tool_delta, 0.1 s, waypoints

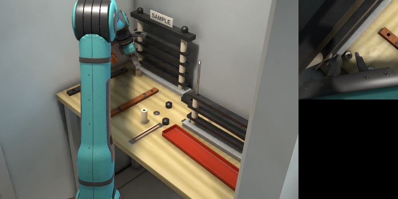R -52 881 1547, 35 93 5, 14 0 -99, 41. Camera 945, 0 57 82, 100 0 0

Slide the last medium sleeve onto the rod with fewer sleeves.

R490500526500500501500
